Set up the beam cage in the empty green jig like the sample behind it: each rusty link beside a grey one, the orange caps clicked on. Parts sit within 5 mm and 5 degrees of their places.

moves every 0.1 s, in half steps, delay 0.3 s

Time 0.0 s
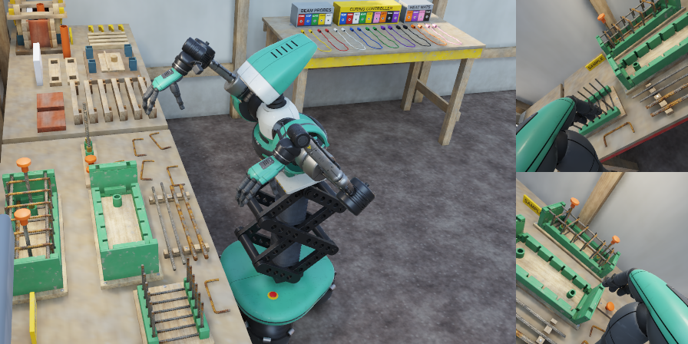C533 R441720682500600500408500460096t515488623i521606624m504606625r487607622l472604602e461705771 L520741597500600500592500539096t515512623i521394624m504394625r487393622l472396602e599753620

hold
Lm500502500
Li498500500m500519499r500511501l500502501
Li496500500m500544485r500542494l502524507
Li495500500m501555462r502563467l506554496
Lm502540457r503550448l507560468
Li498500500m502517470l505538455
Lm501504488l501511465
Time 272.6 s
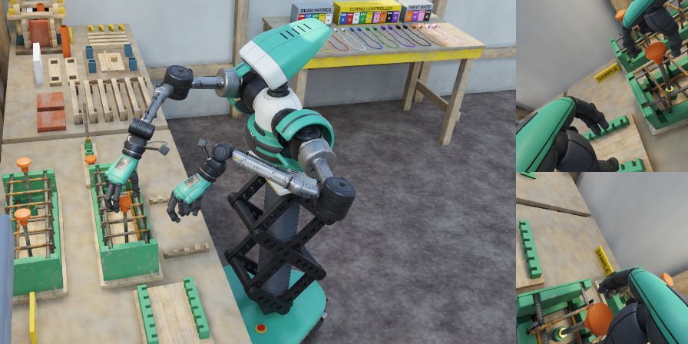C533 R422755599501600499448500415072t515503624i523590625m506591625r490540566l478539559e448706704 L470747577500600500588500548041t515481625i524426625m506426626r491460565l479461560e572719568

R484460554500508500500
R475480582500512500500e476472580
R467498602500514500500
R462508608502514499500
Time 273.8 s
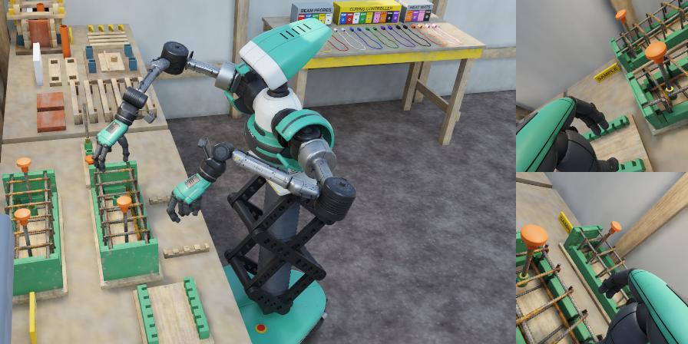C533 R404751644500600498429499429072t515503624i523590625m506591625r490540566l478539559e440700743 L470747577500600500588500548041t515481625i524426625m506426626r491460565l479461560e572719568

R455528599502516499500
R453532600502516499500
R453526598502516499500
R453530600502514499500
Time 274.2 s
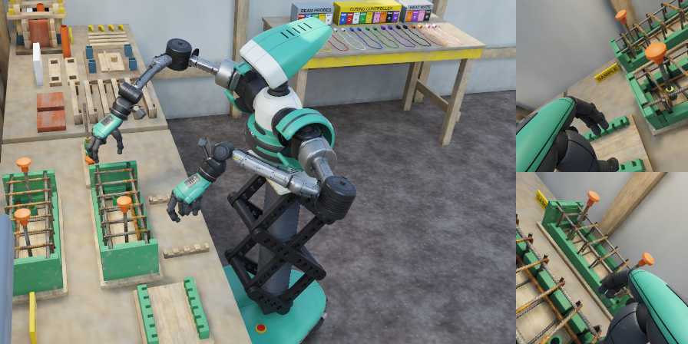C533 R394757665500600498422499437072t515503624i523590625m506591625r490540566l478539559e442703759 L470747577500600500588500548041t515481625i524426625m506426626r491460565l479461560e572719568

R453528600500514500500e523516551
R454528602500516500500e524512547
R455528599501516502500e522514539
R455536597503516501500e520518533
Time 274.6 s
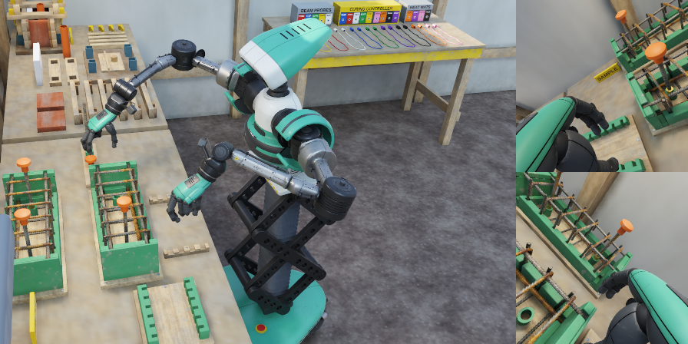C533 R383764685501600499416500446072t515503624i523590625m506591625r490540566l478539559e446708772 L470747577500600500588500548041t515481625i524426625m506426626r491460565l479461560e572719568

R455542591502516499500
R455552587502516499500
R459560579500514500500
R464558569501512502500
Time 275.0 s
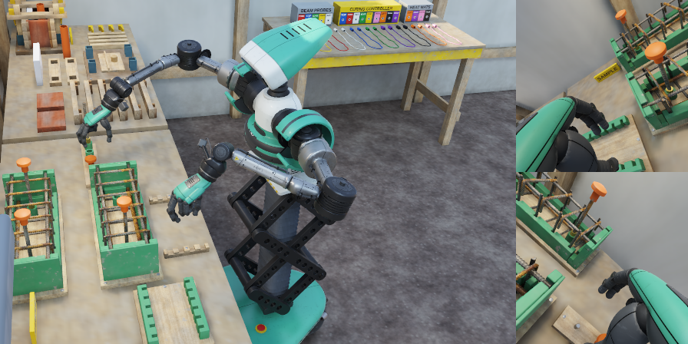C533 R373770706500600499410500456072t515503624i523590625m506591625r490540566l478539559e450711781 L470747577500600500588500548041t515481625i524426625m506426626r491460565l479461560e572719568

R471550552501510502500
R480536534501508502500
R488520521
R495508510500502500500
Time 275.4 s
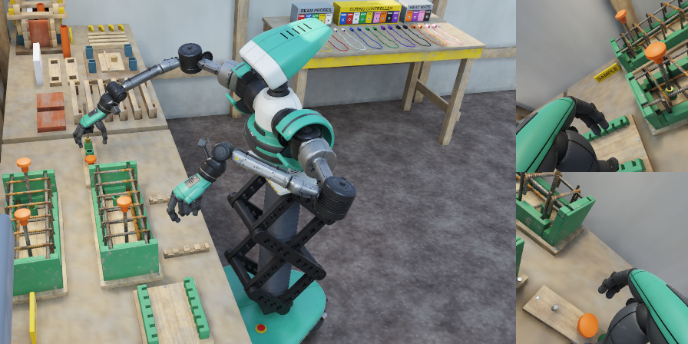C533 R364784723500600499406500466072t515503624i523590625m506591625r490540566l478539559e452717783 L470747577500600500588500548041t515481625i524426625m506426626r491460565l479461560e572719568

hold
hold
hold
hold
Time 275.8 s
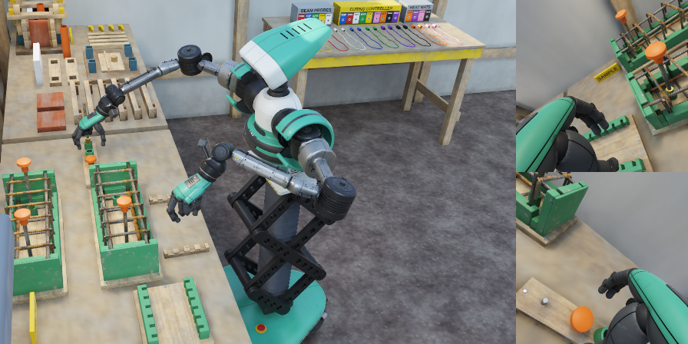C533 R362787726500600499405500468072t515503624i523590625m506591625r490540566l478539559e452718783 L470747577500600500588500548041t515481625i524426625m506426626r491460565l479461560e572719568

R501498497
hold
R499500498
hold
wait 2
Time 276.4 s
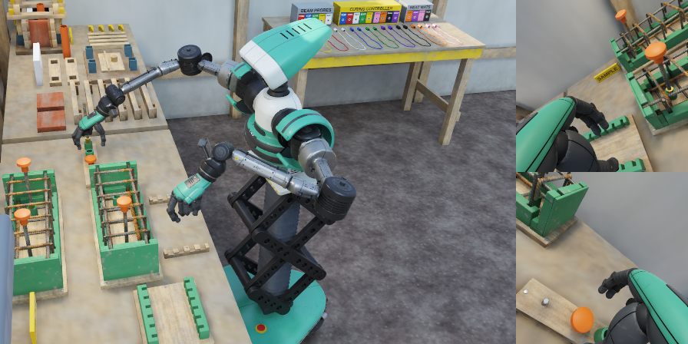C533 R362787725500600499405500468072t515503624i523590625m506591625r490540566l478539559e451718783 L470747577500600500588500548041t515481625i524426625m506426626r491460565l479461560e572719568

R498522501t500506500i500495500m500495500
R496544499502500499500e489506485
R494556500t500506500i500495500m500495500e487508481
R493552498t500505500i500495500m500495500e487510481
R498544501t500505500i500495500m500495500
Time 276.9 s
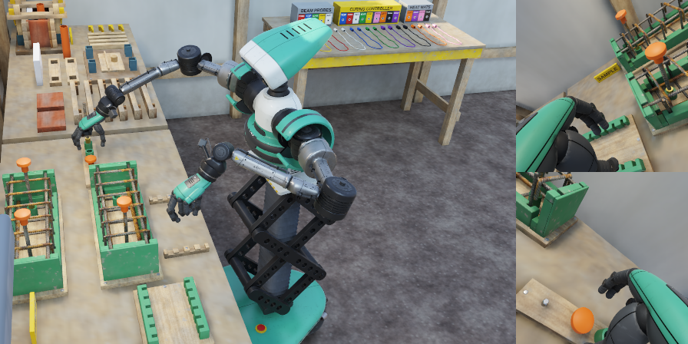C533 R362788725500600499405500468070t515504624i523589625m506590625r490540566l478539559e451718783 L470747577500600500588500548041t515481625i524426625m506426626r491460565l479461560e572719568

R500534500t500505500i500495500m500495500
R500516500t500504500i500495500m500495500
R500506500501500502500t500504500i500495500m500495500
Rt500504500i500495500m500495500
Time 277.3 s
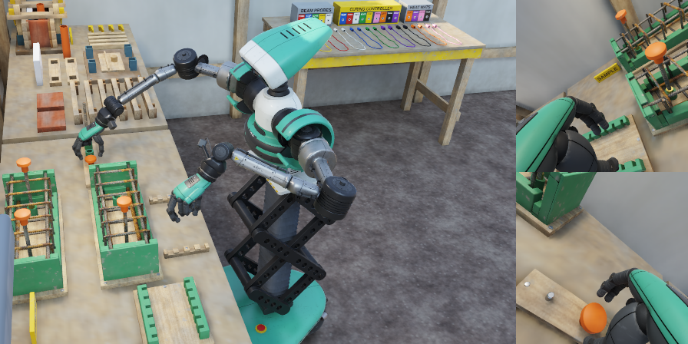C533 R361800725501600500405501468054t515512624i523581625m506582625r490540566l478539559e448721778 L470747577500600500588500548041t515481625i524426625m506426626r491460565l479461560e572719568

Rt500504500i500495500m500495500
Rt500504500i500495500m500495500
Rt500504500i500495500m500495500
Rt500499500i500495500m500499500
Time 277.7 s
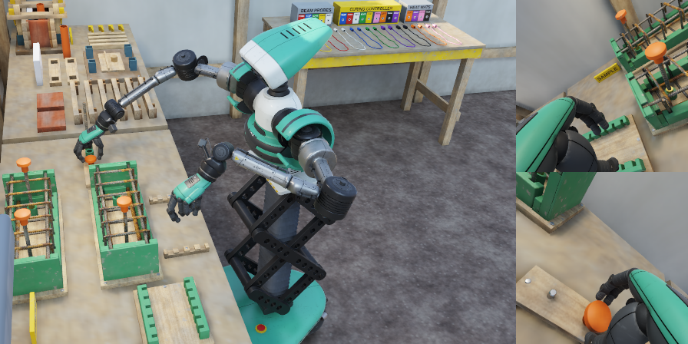C533 R361802725500600500405500468044t515516624i523576625m506576625r490540566l478539559e448721778 L470747577500600500588500548041t515481625i524426625m506426626r491460565l479461560e572719568

Rt500506499i500497499m500497499
Rt501515498i499494499m500494498r500500497l501501498
Rt502522496i499492498m500491497
Rt502520496i499491498r500500497l501501497
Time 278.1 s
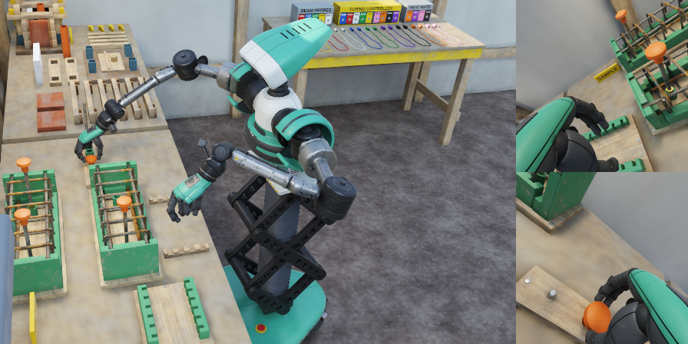C533 R361801725500600500405500468039t515518624i524571626m506573626r490540566l478539559e448721778 L470747577500600500588500548041t515481625i524426625m506426626r491460565l479461560e572719568

Rt501521495i499488497m499488497r500500497
R500496500l500500498
R500476500r500500497l500500498
R501450502
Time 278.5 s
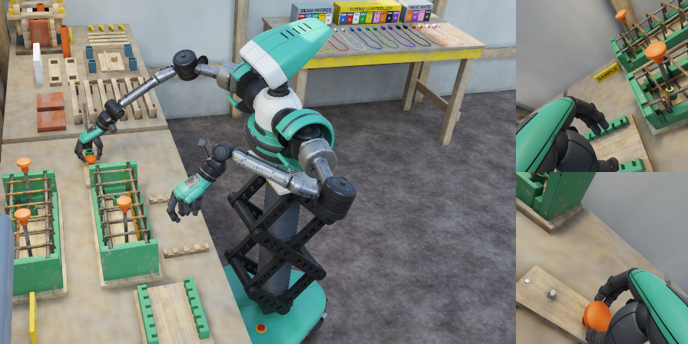C533 R361801725500600500405500468036t515520624i524571625m506572625r490540563l479540557e448721778 L470747577500600500588500548041t515481625i524426625m506426626r491460565l479461560e572719568

R499420504i499489498r500500497l500501498
R498402507
R497394509r499501498l500501498
R497394509e513470515
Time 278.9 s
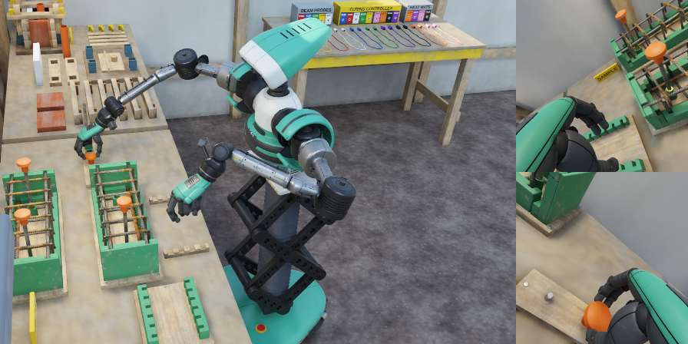C533 R361797725500600500405500468036t515520624i524570625m506572626r491540560l479540554e449720780 L470747577500600500588500548041t515481625i524426625m506426626r491460565l479461560e572719568

R495392510499500498500e509468508
R495392510m500489496r500501499l500501499e505472503
R494392513e506474500
R493396517
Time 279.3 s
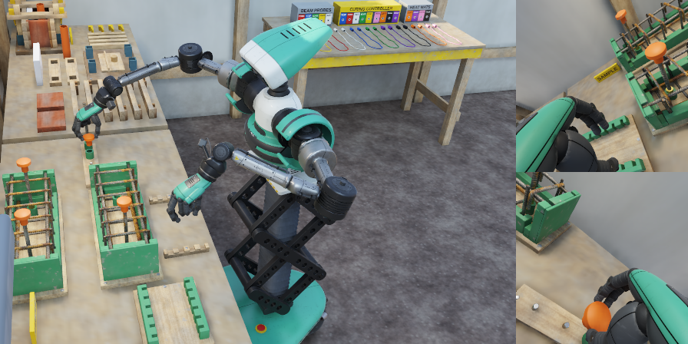C533 R360773727499600500405499468036t515520624i524570626m506572626r490541557l478541552e452713784 L470747577500600500588500548041t515481625i524426625m506426626r491460565l479461560e572719568

R488404534r500501499
R480416553
R471444577
R467470589
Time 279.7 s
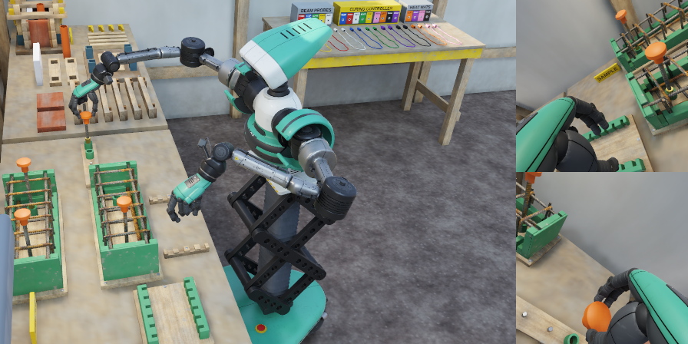C533 R359753730500600500405500468036t515520624i524570626m506571625r490542556l478542551e453709784 L470747577500600500588500548041t515481625i524426625m506426626r491460565l479461560e572719568

R468490589
R472496575
R480498555
R487498536e497494492
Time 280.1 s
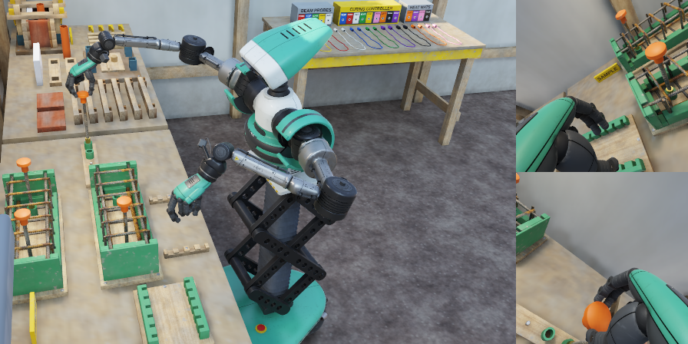C533 R352740746500600500405500468036t515520624i524570626m506571625r490543556l478542551e453707783 L470747577500600500588500548041t515481625i524426625m506426626r491460565l479461560e572719568

R493498517
R497498505
hold
hold
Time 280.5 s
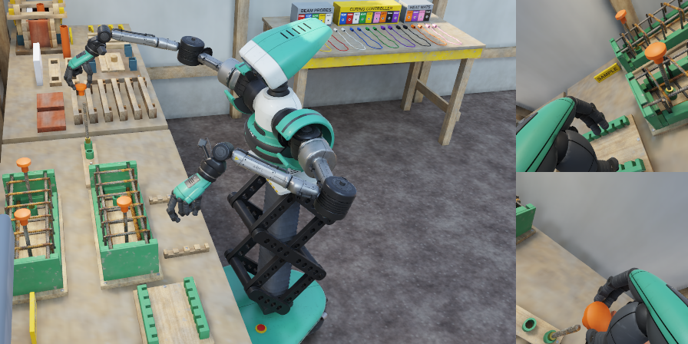C533 R348740757500600500405500468036t515520624i524570626m506571625r490543556l478542551e452707781 L470747577500600500588500548041t515481625i524426625m506426626r491460565l479461560e572719568

hold
R506514498
R511530496
R510536499
R506534500
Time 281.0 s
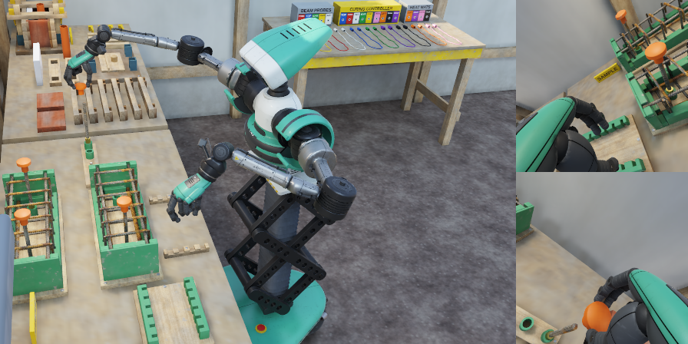C533 R348740757500600500405500468036t515520624i524570626m506571625r490543556l478542551e452707781 L470747577500600500588500548041t515481625i524426625m506426626r491460565l479461560e572719568

R502526499
R502520499
R502516499
R500512500
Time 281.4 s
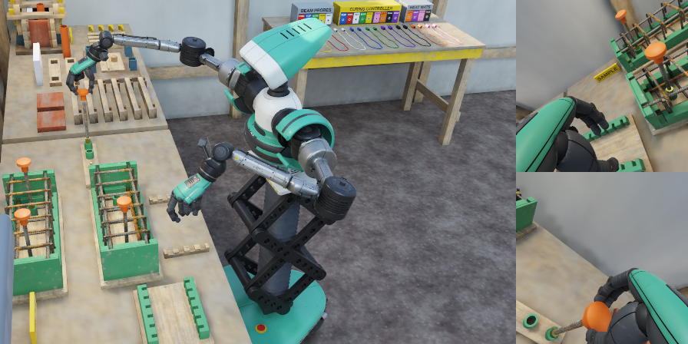C533 R350746757500600500405500468036t515520624i524570626m506571625r490543556l478542551e453709785 L470747577500600500588500548041t515481625i524426625m506426626r491460565l479461560e572719568

R500506500498500501500
hold
hold
hold
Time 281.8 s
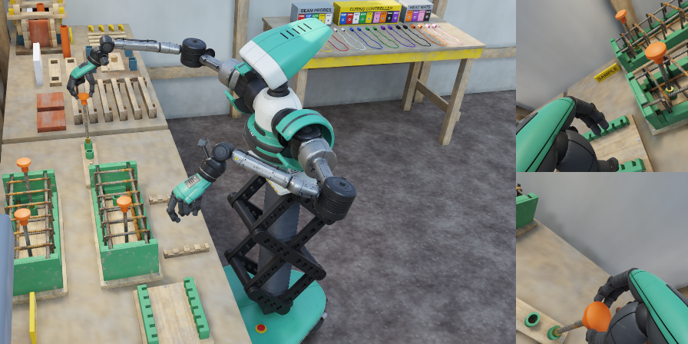C533 R350750757500600500405500468036t515520624i524570626m506571625r490543556l478542551e454711785 L470747577500600500588500548041t515481625i524426625m506426626r491460565l479461560e572719568

R500506500t503535489i497482495m500483494r500500501
R500518500t506550476i496473490m499475489
R500528500t507553473i496472489m499473488
R501530502t507554471i497470488m500472487r500501500
R501526502m501471487
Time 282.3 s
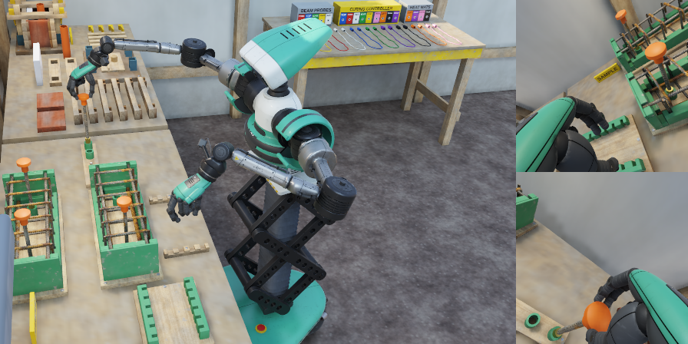C533 R350751756500600499405500468035t515520625i524570626m506571625r490543556l478542551e454711786 L470747577500600500588500548041t515481625i524426625m506426626r491460565l479461560e572719568

R503522501m498472487
R501526502r499500499
R497530503
R497532505
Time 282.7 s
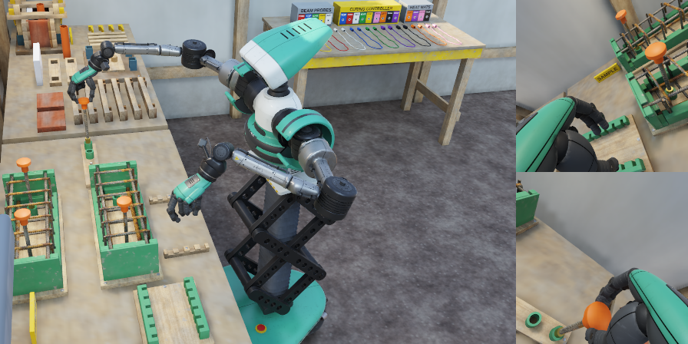C533 R350755756499600499405499468034t516521624i520570625m506571625r490543556l478542551e454713786 L470747577500600500588500548041t515481625i524426625m506426626r491460565l479461560e572719568

R498534507
R498534507
R498536507
hold
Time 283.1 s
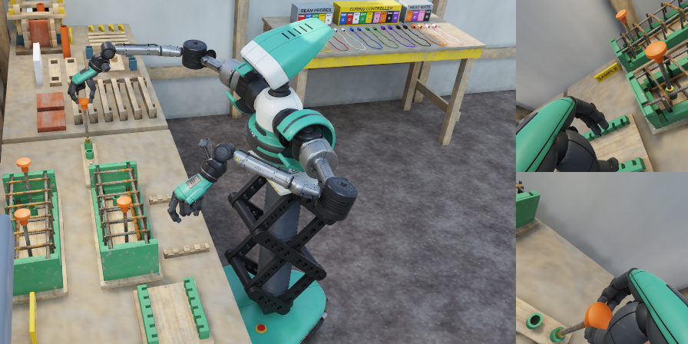C533 R350755756499600499405498468033t518522624i517570625m499569624r489543556l478542551e454713786 L470747577500600500588500548041t515481625i524426625m506426626r491460565l479461560e572719568

R498538507
hold
hold
R496538508
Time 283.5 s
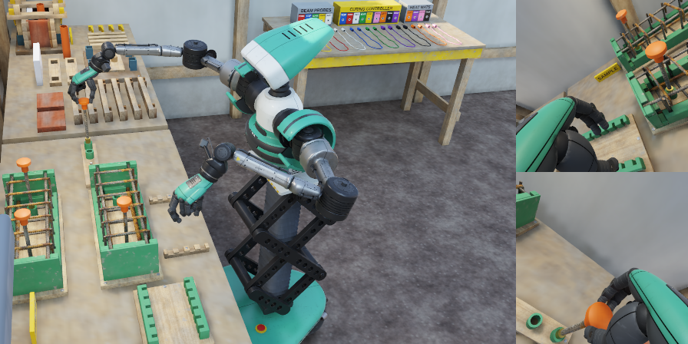C533 R350755756498600498405498468033t519522624i517571625m499569624r489543556l478542551e454713786 L471747577500600500588500548041t515481625i524426625m506426626r491460565l479461560e572719568

hold
hold
Rl502496503
Rm506475489
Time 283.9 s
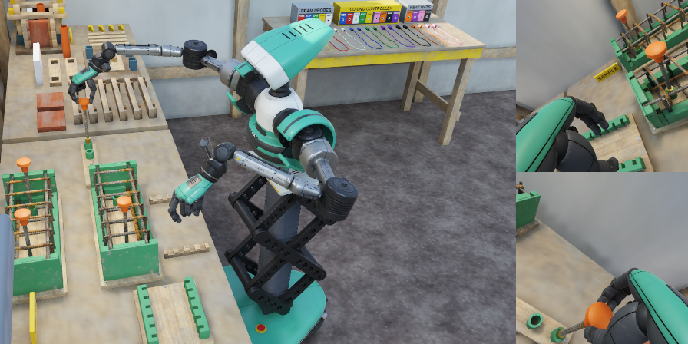C533 R350756756498600498405498468032t519522624i517571625m499569624r489543556l478542551e454713786 L471747577500600500588500548041t515481625i524426625m506426626r491460565l479461560e572719568

hold
hold
hold
hold
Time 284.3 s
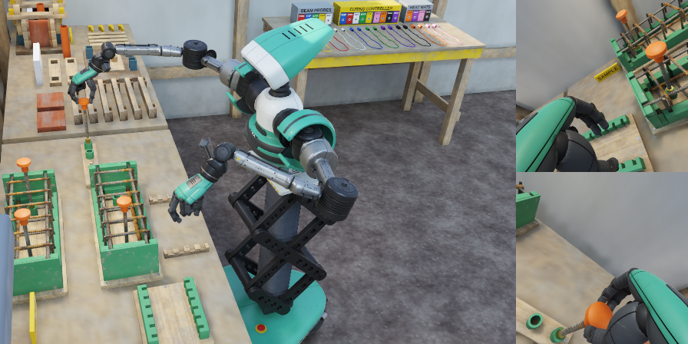C533 R350756756498600498405498468033t520522624i517571625m501569624r489543556l479539553e454713786 L471747577500600500588500548041t515481625i524426625m506426626r491460565l479461560e572719568

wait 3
R495502504
R496496508
R495480504
R501456502
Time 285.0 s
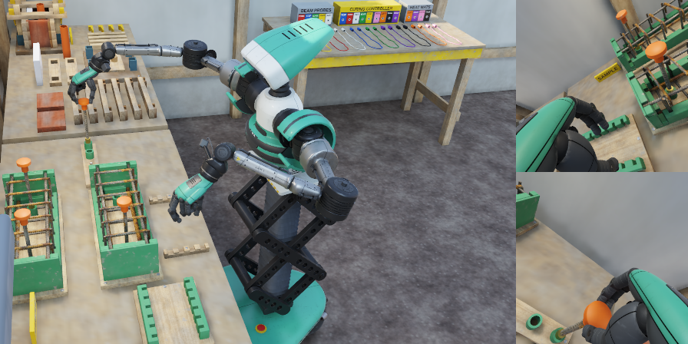C533 R350755756498600499405498468033t522522624i518571625m504569624r489543556l479538554e454713786 L471747577500600500588500548041t515481625i524426625m506426626r491460565l479461560e572719568

R503434497500498500500
R504430494500494500500
R506432485500490500500
R508438474500488500500
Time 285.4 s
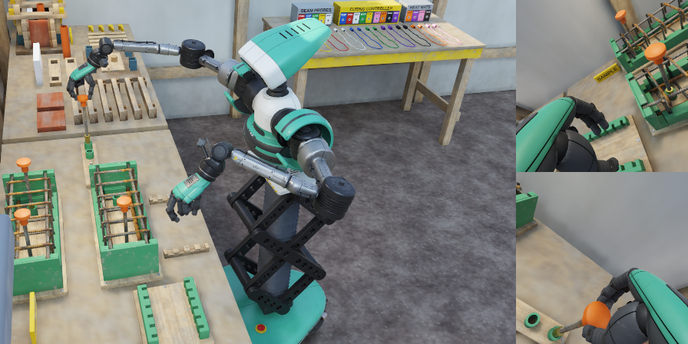C533 R350748757500600499405500468033t522522624i519571625m505569625r489543556l479538554e453711785 L470747577500600500588500548041t515481625i524426625m506426626r491460565l479461560e572719568

R520448447500484500500
R533460423500482500500e506480500
R543464408500482500500e504482501
R545464403500482500500
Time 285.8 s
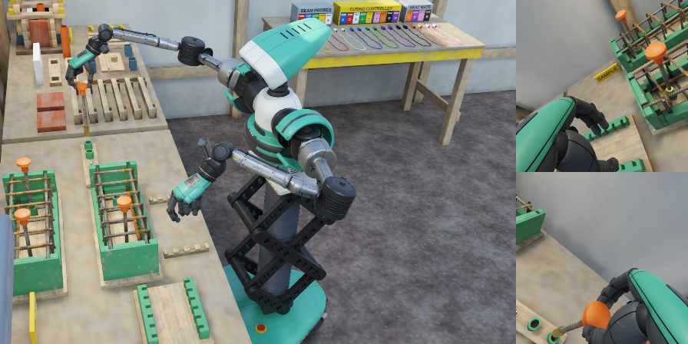C533 R352736751500600499409500459033t522522624i519571625m505569625r489543556l479538554e452707783 L469747577500600500588500548041t515481625i524426625m506426626r491460565l479461560e572719568

R545464401499480498500
R543466401499480498500
R544466403499480498500
R544464403500482500500e490478476
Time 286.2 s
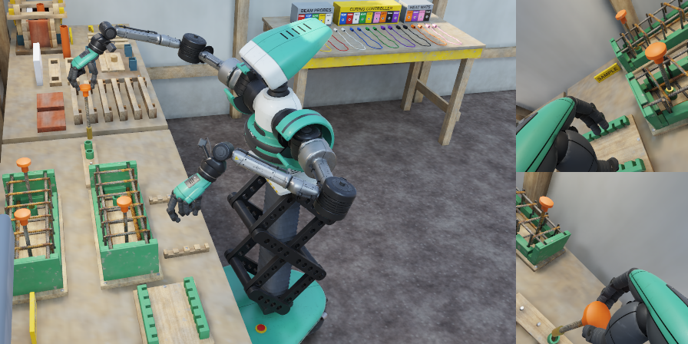C533 R360729733500600500414500449033t522522624i519571625m505569625r489543556l479538554e453705783 L470747577500600500588500548041t515481625i524426625m506426626r491460565l479461560e572719568

R545466403500482500500e489476472
R547470400499480498500e487478466
R549480401499480498500e484484465
R551482401499480498500e486484465
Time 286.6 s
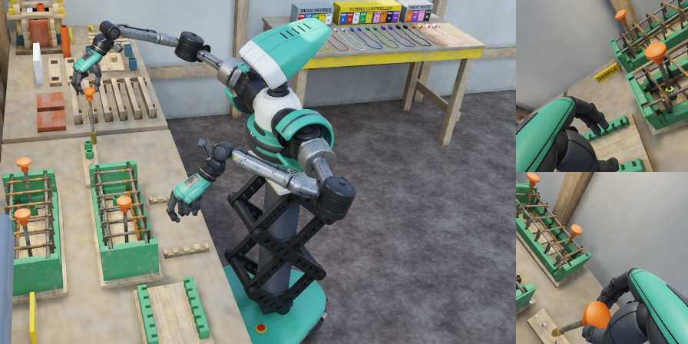C533 R371721710500600500423501436033t522522624i519571625m505569625r489543556l479538554e450700777 L470747577500600500588500548041t515481625i524426625m506426626r491460565l479461560e572719568

R554490404500480500500e490486470
R557496405500482500500e489486466
R557498407499482498500e488490464
R555500412499482498500e487492462
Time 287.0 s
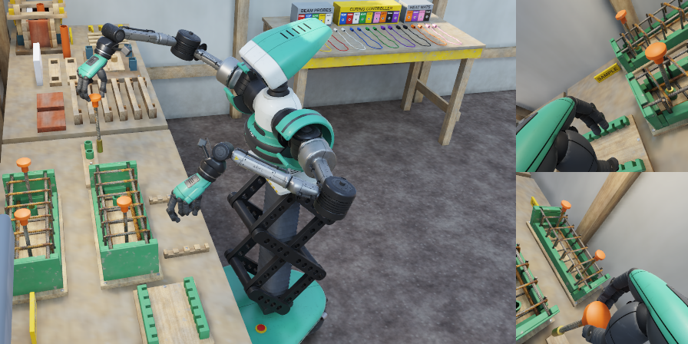C533 R382719690502600501433502426033t522522624i519571625m505569625r489543556l479538554e447697770 L470747577500600500588500548041t515481625i524426625m506426626r491460565l479461560e572719568

R547502425500484500500e491492467
R539502439500488500500e492494471
R529500454499490498500e494496477
R520498470
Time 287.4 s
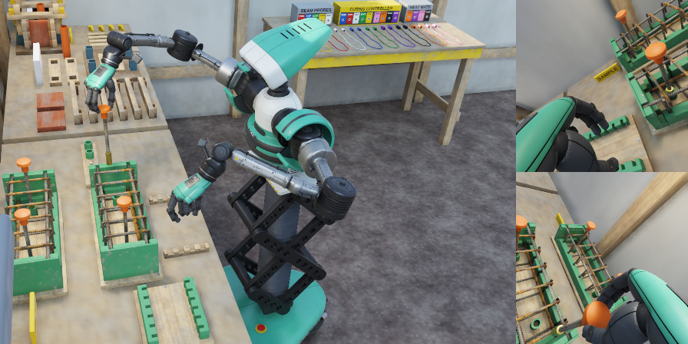C533 R392719673502600501442502418033t522522624i519571625m505569625r489543556l479538554e446695764 L470747577500600500588500548041t515481625i524426625m506426626r491460565l479461560e572719568

R510500486498498501500
R503498497
hold
hold
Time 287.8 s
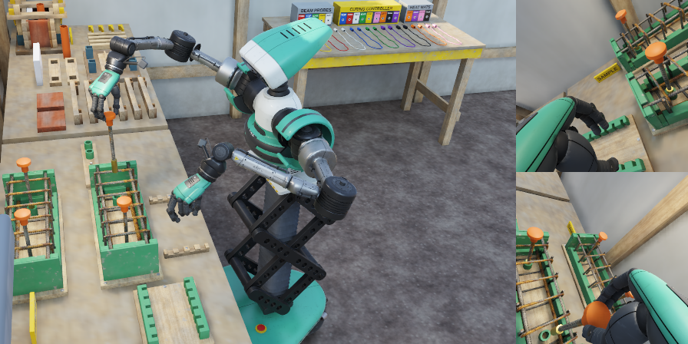C533 R398719665502600501447502415033t522522624i519571625m505569625r489543556l479538554e444694758 L470747577500600500588500548041t515481625i524426625m506426626r491460565l479461560e572719568

hold
hold
hold
R500500500
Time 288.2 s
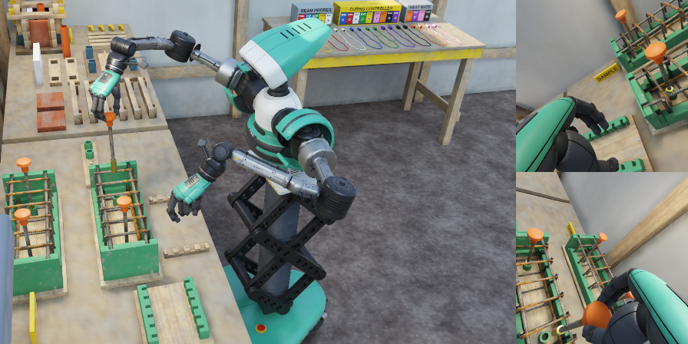C533 R398719665502600501447502415033t522522624i519571625m505569625r489543556l479538554e444694758 L470747577500600500588500548041t515481625i524426625m506426626r491460565l479461560e572719568

R503514501
R503532503
R504544505
R503548503
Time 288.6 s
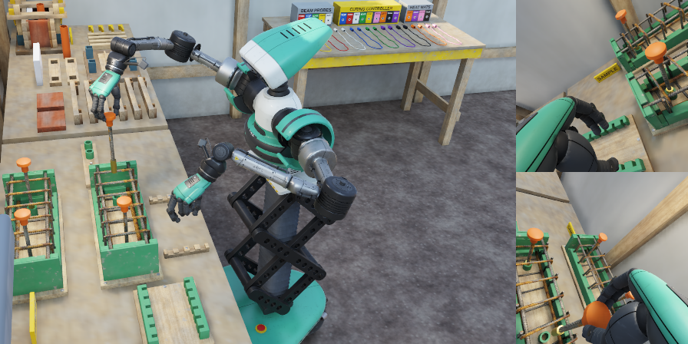C533 R398720665502600501447502415033t522522624i519571625m505569625r489543556l479538554e444694758 L470747577500600500588500548041t515481625i524426625m506426626r491460565l479461560e572719568

R505552503
R503554503e500514513
R503554503e499514509
R503550501e497514505
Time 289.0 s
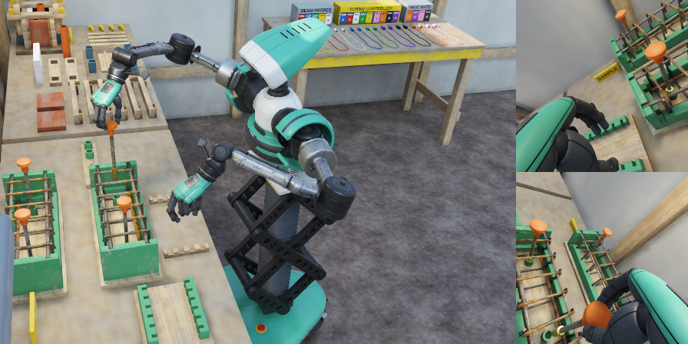C533 R398729665502600501447502415033t522522624i519571625m505569625r489543556l479538554e444698761 L470747577500600500588500548041t515481625i524426625m506426626r491460565l479461560e572719568

R501540502
R501528502
hold
R502502499
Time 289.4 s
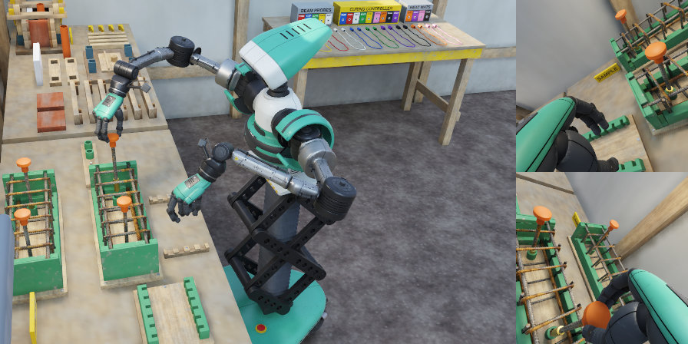C533 R399741666502600501447502415033t522522624i519571625m505569625r489543556l479538554e444701763 L470747577500600500588500548041t515481625i524426625m506426626r491460565l479461560e572719568

hold
hold
hold
hold
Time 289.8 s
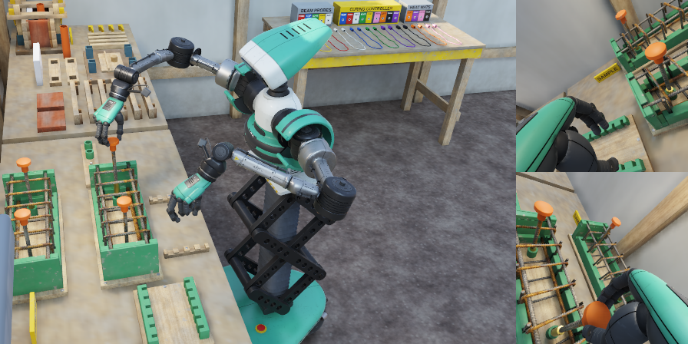C533 R399744666502600501447502415033t522522624i519571625m505569625r489543556l479538554e443703764 L470747577500600500588500548041t515481625i524426625m506426626r491460565l479461560e572719568

R499502498
R499506498
R497508499
R499508498
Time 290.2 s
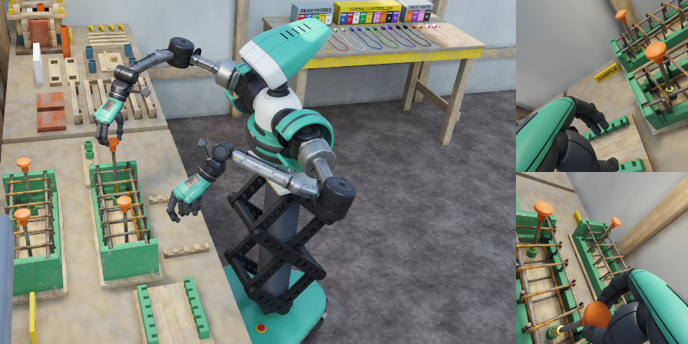C533 R399744666502600501447502415033t522522624i519571625m505569625r489543556l479538554e443703764 L470747577500600500588500548041t515481625i524426625m506426626r491460565l479461560e572719568

R500508500
R502508499
R503506501
R502508499
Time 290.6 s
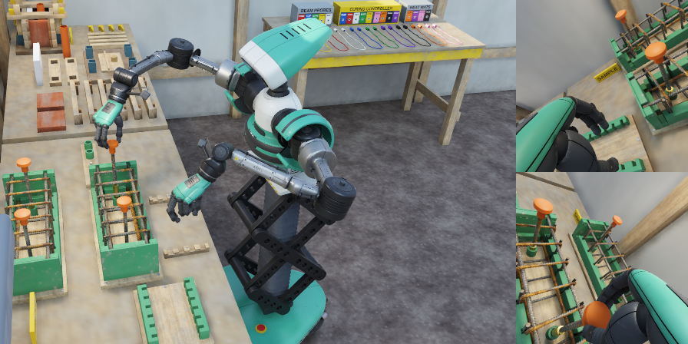C533 R398746665502600501447502415033t522522624i519571625m505569625r489543556l479538554e443704763 L470747577500600500588500548041t515481625i524426625m506426626r491460565l479461560e572719568

R500508500
R500508500
R501508502
R501508502
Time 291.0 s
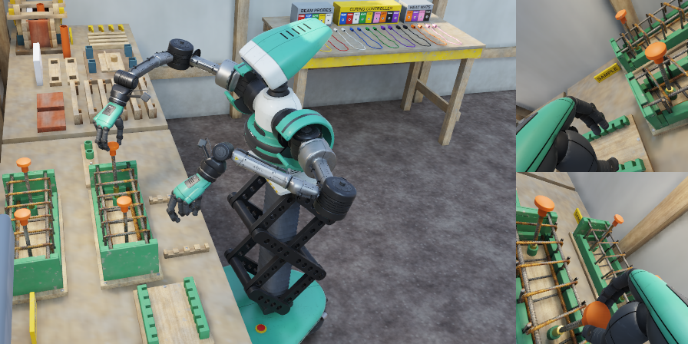C533 R398748665502600501447502415033t522522624i519571625m505569625r489543556l479538554e443704764 L470747577500600500588500548041t515481625i524426625m506426626r491460565l479461560e572719568

R501508502
R502508499
R502508499
R500508500
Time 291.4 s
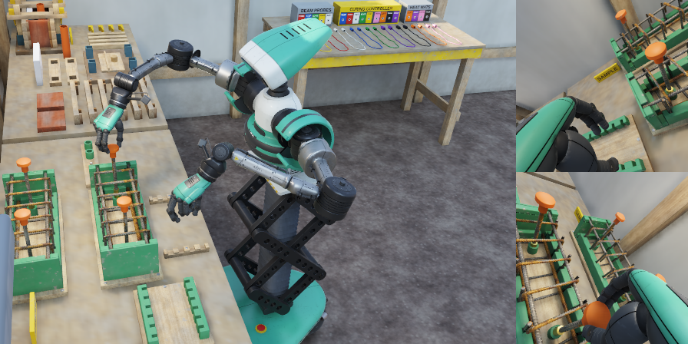C533 R398751665502600501447502415033t522522624i519571625m505569625r489543556l479538554e443705764 L470747577500600500588500548041t515481625i524426625m506426626r491460565l479461560e572719568

R501508502
R501510502
R503510501
R502508499
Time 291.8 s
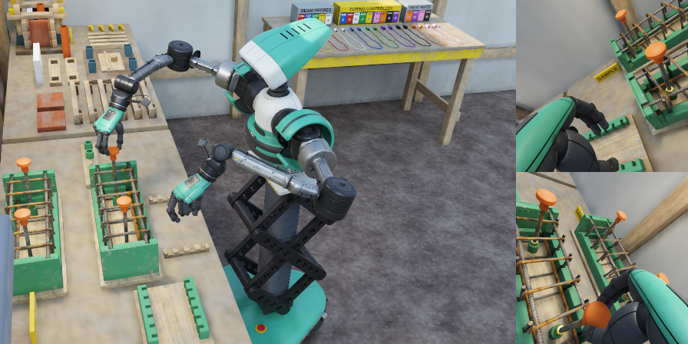C533 R398753665502600501447502415033t522522624i519571625m505569625r489543556l479538554e443706764 L470747577500600500588500548041t515481625i524426625m506426626r491460565l479461560e572719568

R502508499
R500508500
R500498500
hold
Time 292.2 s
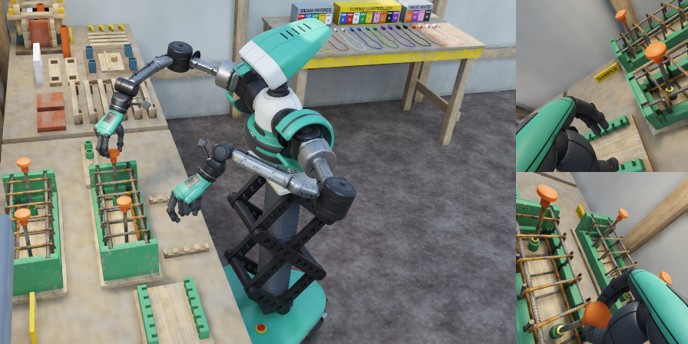C533 R398755665502600501447501415033t522522624i519571625m505569625r489543556l479538554e443707764 L470747577500600500588500548041t515481625i524426625m506426626r491460565l479461560e572719568

R500498500
hold
hold
hold
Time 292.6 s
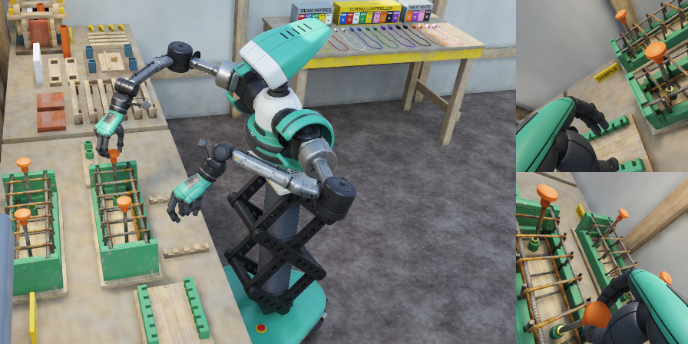C533 R398755665502600501447502415033t522522624i519571625m505569625r489543556l479538554e442707764 L470747577500600500588500548041t515481625i524426625m506426626r491460565l479461560e572719568

Rt500547478i501473491m501478491l500500501
Rt499521494i500488497m501490497
Rt500499500i499500500m499500500l501500500
Rt500499500i499501500m499501500l501500500
Rt500499500i499502500m500502500
Ri500502500m500502500
